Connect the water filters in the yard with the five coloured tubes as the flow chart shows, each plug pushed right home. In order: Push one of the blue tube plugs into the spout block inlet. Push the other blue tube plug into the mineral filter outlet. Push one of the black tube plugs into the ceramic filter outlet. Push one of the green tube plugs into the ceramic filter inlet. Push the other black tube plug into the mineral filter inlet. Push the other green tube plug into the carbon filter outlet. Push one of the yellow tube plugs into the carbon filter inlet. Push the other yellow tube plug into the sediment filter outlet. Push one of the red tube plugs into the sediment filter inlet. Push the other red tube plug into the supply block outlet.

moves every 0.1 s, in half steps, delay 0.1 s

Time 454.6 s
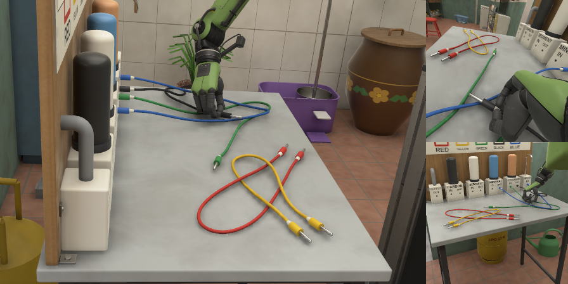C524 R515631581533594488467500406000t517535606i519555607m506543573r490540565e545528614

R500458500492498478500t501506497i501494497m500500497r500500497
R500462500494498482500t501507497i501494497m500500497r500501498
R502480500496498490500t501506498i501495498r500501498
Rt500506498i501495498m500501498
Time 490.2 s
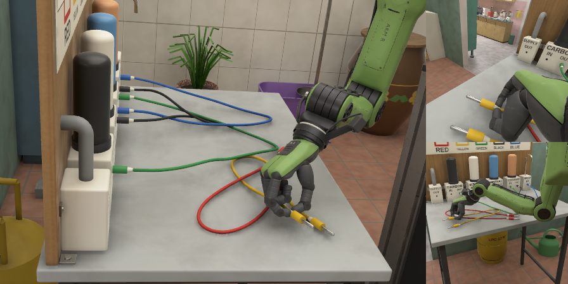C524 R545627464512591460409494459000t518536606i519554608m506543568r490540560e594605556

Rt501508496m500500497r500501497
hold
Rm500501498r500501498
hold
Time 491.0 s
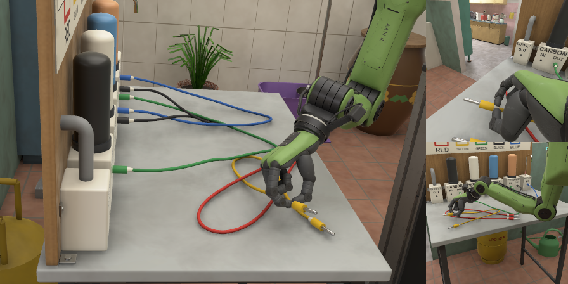C524 R543622463513588454406497467000t518536606i522553608m506544563r490542556e593605557

R452472486506542468500t501508496i499492495
R448474491504546470500t501510495i499490494
R446478497504548472500t501512494i499489493
R444484501504550474500t501514493i500487492
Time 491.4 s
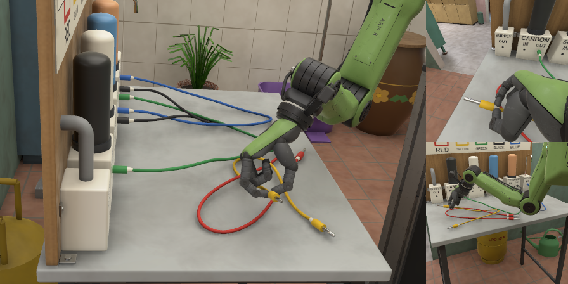C524 R533617460518586452402520499000t518536606i520553608m506545562r490543556e582601546

R444488503504550476500t502515491i502486490
R444492505506552476500t502517490i502484489
R444496507506552478500
R446500511506552480500i503484489
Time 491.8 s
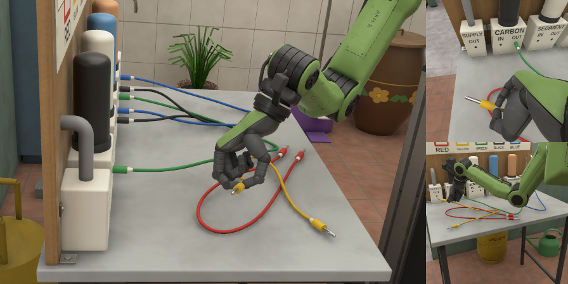C524 R521615460515584448414538536000t517536606i519553608m506545562r490543556e572595536

R448500511506554482500
R452500510504554482500
R454500512504554484500
R456500514506554486500t502516491i503485490
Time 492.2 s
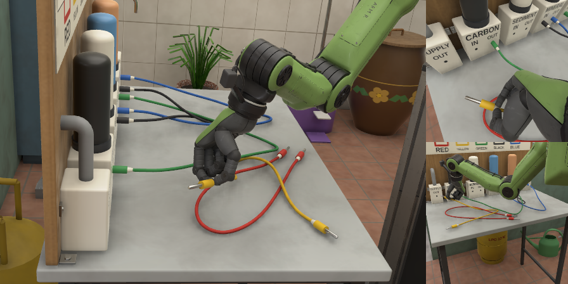C524 R510615462505584446442546567000t517536606i519553608m506545562r490543556e564588529

R458500514506554486500t502517490
R460502514506554488500t502515491i503486491
R460506516506554490500t502511494i502489494
R456514516506550492500t501508496i501492496
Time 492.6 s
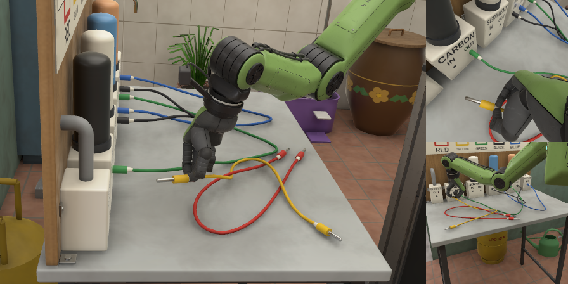C524 R500616465492586450478547585000t517536606i519553608m506545562r490543556e558579522

R452522514504544494500t501509495i502491495
R454528508502528496500
R460526504500512496500t502512494i503489493
R476516502t502513493i503488492
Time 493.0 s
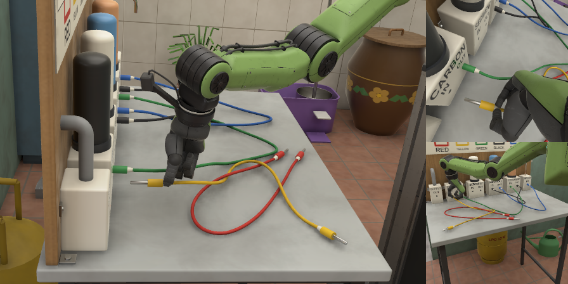C524 R490621467484588455504546589000t517536607i519553608m506545562r490543556e552568516

Rt502515492i503486491
Rt502514492i503487491
Rt502509495i502491495
R500500500500500502500
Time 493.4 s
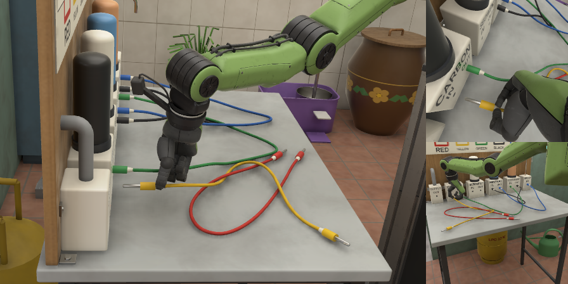C524 R488622468484588455505546589000t517536607i519553608m506545562r490543556e550564515

R492500500498500504500
R486500500496498506500
R482498498496498504500
R480498498496500502500
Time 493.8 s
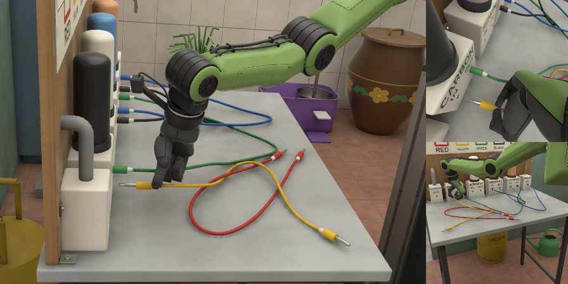C524 R486622468482587453502548588000t517536607i519553608m506545562r490543556e550565515

R480498496
R482500496496500500500
hold
hold
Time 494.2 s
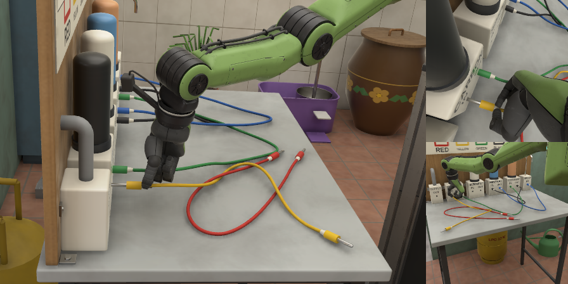C524 R482622467481585451503550587000t517536607i519553608m506545562r490543556e548560514

Rt501511494i502490493
Rt501510495i502491494
R498498500t502511495i502490494
R492498500498500504500t502513493i502488492
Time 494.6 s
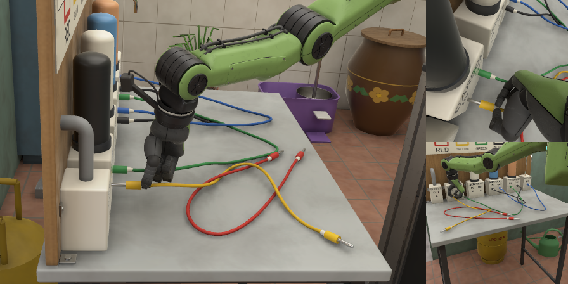C524 R482622467481585451503550587000t517536607i519553608m506545562r490543556e547559514

R488496500496502508500
R484498498494504512500
R482500498492504514500t502515492i503486491
R478500498490506514500t503517490i504485489
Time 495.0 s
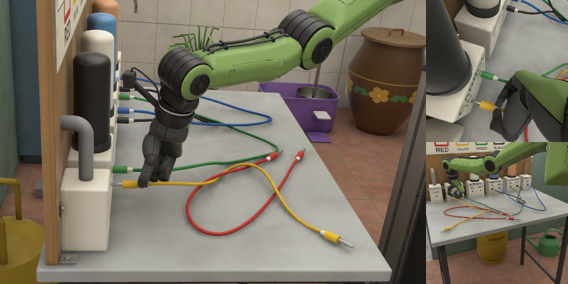C524 R480622467475582449501553585000t517536607i519553608m506545562r490543556e548562515

R476500498490506512500t503518489i504483488
R478498498490504512500
R474498496492502510500
R468498496494502506500
